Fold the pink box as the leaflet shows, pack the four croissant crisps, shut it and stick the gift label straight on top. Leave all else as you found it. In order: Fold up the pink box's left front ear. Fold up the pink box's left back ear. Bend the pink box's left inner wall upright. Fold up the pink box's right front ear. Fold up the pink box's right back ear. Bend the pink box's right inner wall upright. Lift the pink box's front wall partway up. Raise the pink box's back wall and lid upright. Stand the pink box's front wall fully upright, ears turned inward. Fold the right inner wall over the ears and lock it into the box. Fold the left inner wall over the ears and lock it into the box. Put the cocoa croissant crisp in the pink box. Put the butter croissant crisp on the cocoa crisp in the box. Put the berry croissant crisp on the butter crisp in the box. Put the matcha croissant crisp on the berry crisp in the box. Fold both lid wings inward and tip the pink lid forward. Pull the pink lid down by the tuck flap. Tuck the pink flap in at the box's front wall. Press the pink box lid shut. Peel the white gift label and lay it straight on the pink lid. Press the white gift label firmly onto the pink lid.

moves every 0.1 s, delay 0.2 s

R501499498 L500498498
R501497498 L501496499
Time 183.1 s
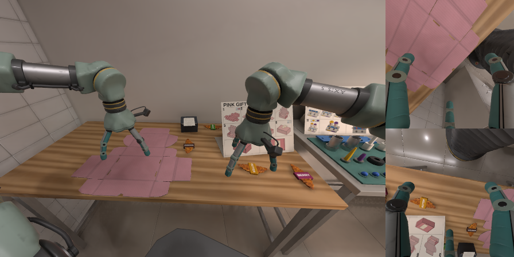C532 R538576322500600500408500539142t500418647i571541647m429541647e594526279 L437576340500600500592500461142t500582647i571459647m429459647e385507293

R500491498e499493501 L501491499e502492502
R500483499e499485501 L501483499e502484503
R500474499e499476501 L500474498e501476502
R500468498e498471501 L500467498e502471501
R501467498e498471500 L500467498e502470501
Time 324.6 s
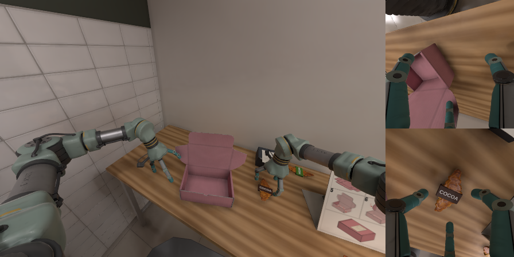C532 R590641345500600500587500451094t500445647i548528647m452527647e603561278 L466624356537593494409537516142t500582647i571459647m429459646e387565317

R500516498
R500511498
hold
hold
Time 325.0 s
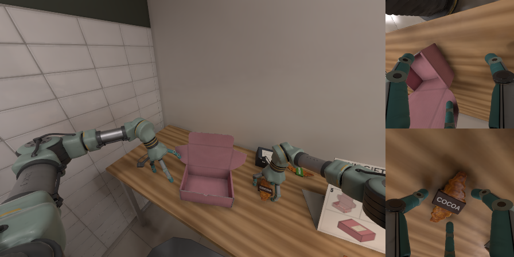C532 R590650345500600500589500454094t500445647i548528647m452527647e601567279 L466624355537593494408537516142t500582647i571459647m429459646e387565317

Rt500504500i497498500m503498500
Rt500505500m504498500
Ri496498500m504498500
Rt500504500i496498500m504498500
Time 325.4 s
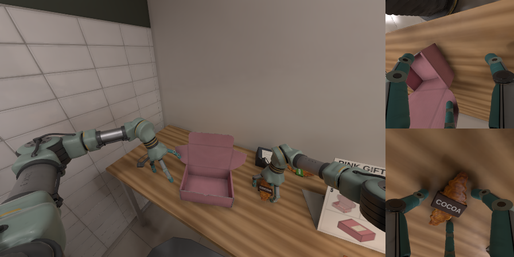C532 R590652345500600500589500453093t500446647i547527647m453527647e601568279 L466624355537593494409537516142t500582647i571459647m429459646e387565317

Rt500504500i496498500m504498500
Rt500504500i496498500m504497500
Rt500505500i496497500m504497500
Rt500505500i496497500m504497500
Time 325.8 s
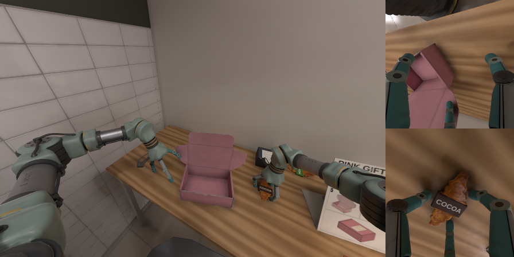C532 R590652345500600500589500453081t500452647i542525647m458524647e601568279 L466624356537593494408537516142t500582647i571459647m429459646e387565317

Rt500505500i496497500m504498500
Rt500505500i495497500m505498500
Rt500502499i498499499m502499499
Rt500505499i493496499m506496499
Rt500506498i492495498m507495498
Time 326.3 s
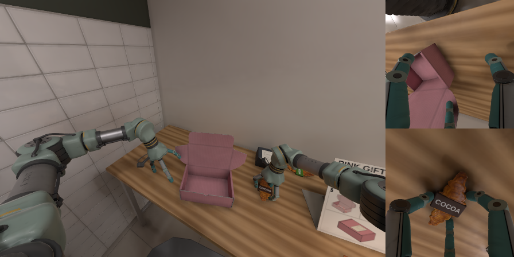C532 R590652345500600500589500453072t500457647i539522647m462522647e601568279 L466624356537593494409537516142t500582647i571459647m429459646e387565317

Rt500507499m507495499
hold
hold
R501498498
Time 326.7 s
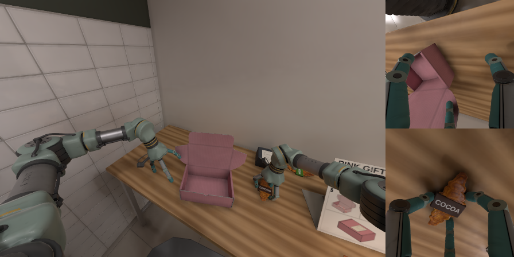C532 R590652345500600500589500453069t500458646i537522647m463521646e601568279 L466624355537593494408537516142t500582647i571459647m429459646e387565317

R501496498
R501488498
R500478498
R500463498
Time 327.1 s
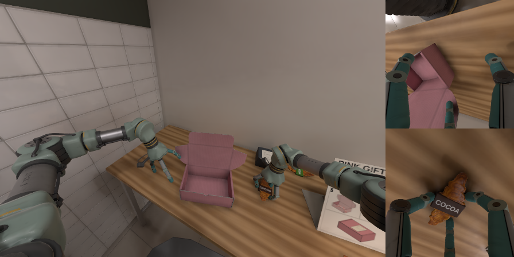C532 R590651345500600500589500453068t500459646i537521646m464521646e601568279 L466624355537593494409537516142t500582647i571459647m429459646e387565317

R498453497500501501500t500507499i493493499
R485455493500508501500t500506499i494496499m505497499
R469465488500515501500t500505499i494497499m506497499
R458474484500521500500t500501501i499500501m501500501
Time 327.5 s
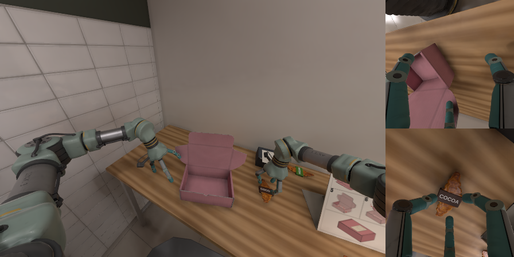C532 R590640345500600500588500453054t500465646i531517645m469517646e603561278 L466624355537593494409537516142t500582647i571459647m429459646e387565317

R467483487500516500500t500502502i498500502m502499502
Rt500502501i498499501m502499501
Rt500504501i497498501
Rt500505500i496498500m505498500
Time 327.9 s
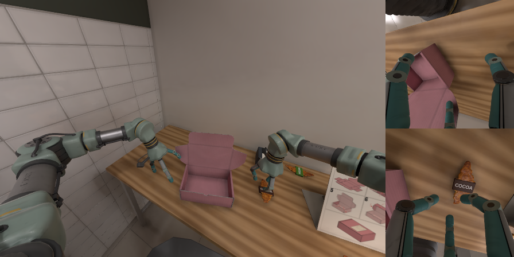C532 R578631341500600501577500437048t500468647i528516646m472516647e605554277 L466624356537593494409537516142t500582647i571459647m429459646e387565317

Rt500505500i496498500m504498500
Rt500506500i496498500m504498500
R500498498t500505500i496497500m504498500
Rt500505500i496498500m504498500
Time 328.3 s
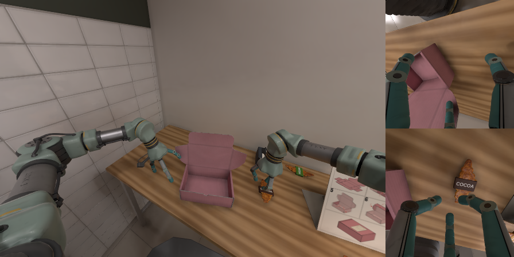C532 R578631341500600500577500436037t500474647i523514646m477513646e604554277 L466624356537593494408537516142t500582647i571459647m429459646e387565317

Rt500506500i496497500m504498500
Rt500505500i496498500m504497500
Rt500505500i496498500m504497500
Rt500505500i496498500m504497500
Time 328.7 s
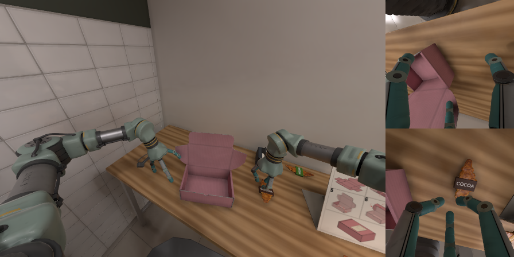C532 R578631341500600500577500436028t500479647i519511647m481511646e605554277 L466624356537593494409537516142t500582647i571459647m429459646e387565317

Rt500505500i496497500m504498500
Rt500505500i496497500m504498500
Rt500506500i495497500m504498500
Rt500506500i495498500m504498500
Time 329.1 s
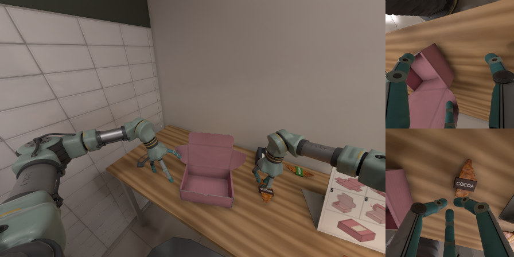C532 R578631341500600500577500436015t500486647i514508647m486508647e604554277 L466624356537593494408537516142t500582647i571459647m429459646e387565317

Rt500506500i495498500m504497500
Rt500505500i495497500m505497500
R502500499500499500500t500494500i502501500m499501500
R508503500500494500500t500484500i511506500m490506500
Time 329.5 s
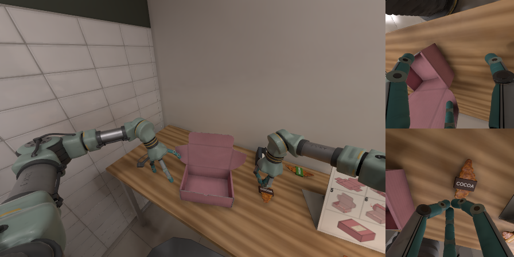C532 R578631341500600500577500436003t500493647i509506647m490506647e604554277 L466624356537593494409537516142t500582647i571459647m429459646e387565317

R516506502500487500500t500475500i518510500m483510500
R522509503500482500500t500474500i523513500m477513500
R525509504500480500500t500473499i525514500m475514500
R525509504501480500500t500474499i524514499m476514499
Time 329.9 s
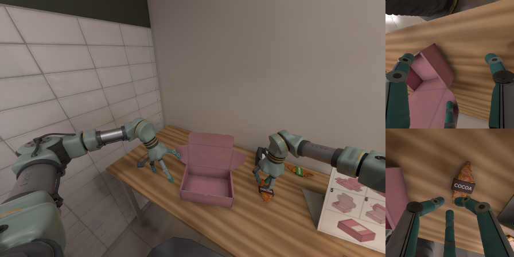C532 R581633341500600500582500443031t500475647i520512647m480511647e605555277 L466624356537593494409537516142t500582647i571459647m429459646e388565317

R524511504501481500500
R518524502500485500500m490506500
R511536501t500497500
R504537500500496500500i502501500m498501500
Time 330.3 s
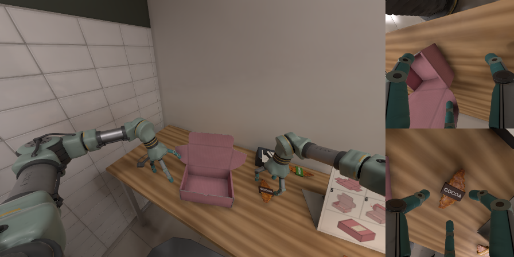C532 R589636343499600500593501463089t500446647i545526647m455526646e605557277 L466624356537593494409537516142t500582647i571459647m429459646e387565317

R502529499
R501520499
R500516498
R500511498
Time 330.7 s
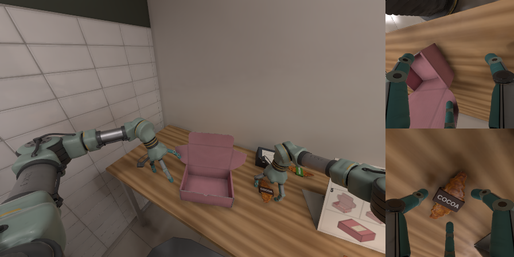C532 R591648343499600500595500468094t500445647i547527646m452527647e603564278 L466624355537593494408537516142t500582647i571459647m429459646e387565317

hold
hold
Rt500505500i496498500m504498500
R500499498i495497500
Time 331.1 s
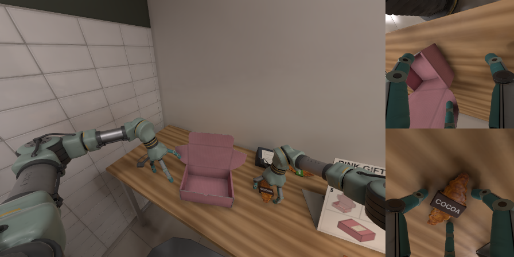C532 R591652344500600500595500468094t500445647i547527646m452527647e602568278 L466624356537593494408537516142t500582647i571459647m429459646e387565317

Rt500505500m505497500
Rt500504500i495497500m504497500
Rt500504500i496497500m504497500
Rt500504500i496497500m504497500
Rt500505500i496497500m504498500
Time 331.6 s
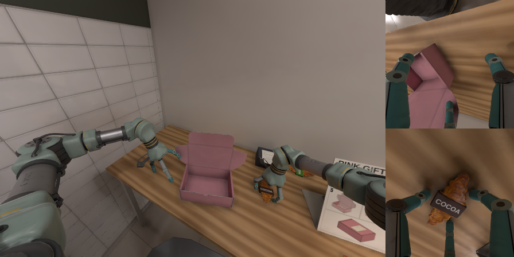C532 R591652344500600500595500468084t500450647i543525646m457525646e603568278 L466624356537593494408537516142t500582647i571459647m429459646e387565317

Rt500505500i496498500m504498500
Rt500505500i496498500m504498500
Rt500505500i496498500m504498500
Rt500499500i500500501m504498500
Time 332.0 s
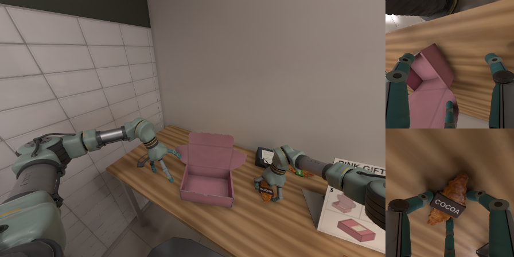C532 R591652344500600500595500468074t500456647i540523646m461523646e603567278 L466624356537593494409537516142t500582647i571459647m429459646e387565317

Rt500503500i496498500
Rt500506499i492495499m507496499
Rm506496499
R500499498500500500500t500507499m507495499
Ri493495499
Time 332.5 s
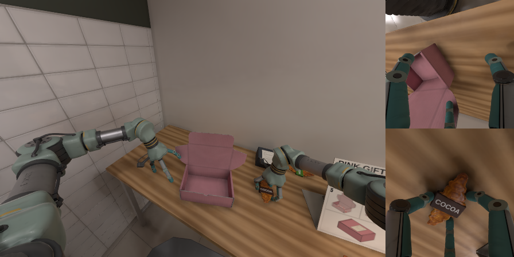C532 R591652344500600500595500468070t500458647i538522647m463522647e603567278 L466624356537593494409537516142t500582647i571459647m429459646e387565317

hold
Rm506496499
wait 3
R500497498
R500489498
R500479498
R501463499
R498451499500501500500
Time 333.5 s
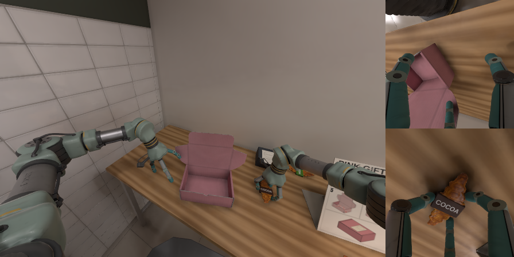C532 R590651343500600500595500468067t500459647i537521647m465521647e603567278 L466624355537593494408537516142t500582647i571459647m429459646e387565317

R486444498500508500500
R471445497500516500500m504496499
R459454497500522500500
R454465497500524500500
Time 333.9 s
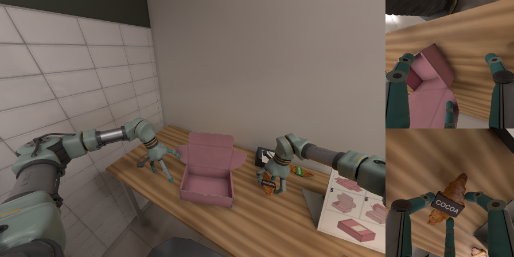C532 R589638344500600500594500466066t500459647i536521647m465521647e605558277 L466624355537593494408537516142t500582647i571459647m429459646e387565317

R454479497500524500500
R454489497500524500500
R454496496500524500500
R454498496500524501500i496495499
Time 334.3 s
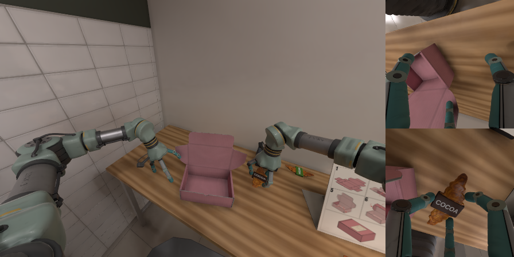C532 R575625343500600500582500443066t500459647i536521647m465520646e602550279 L466624356537593494409537516142t500582647i571459647m429459646e387565317

R454499496500524501500
R454499497500524501500
R454499497500524500500
R455499497500524500500
